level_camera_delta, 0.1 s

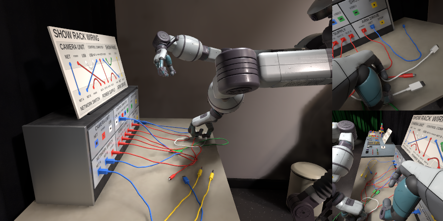R 17 142 1203, 39 89 -24, -50 -1 -87, 21, tips 24 29 134, 25 87 135, 9 54 93. L 177 465 1144, 2 98 21, 99 0 -13, 4, tips 24 -41 133, 27 -76 135, 9 -54 88. Base. Camera 1275, 0 26 97, 100 1 0

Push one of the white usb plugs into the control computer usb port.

R500500500500500500501t500500500i500501500m500500500 L500500500500500500504t500503500i500498501m500499505 B500500500
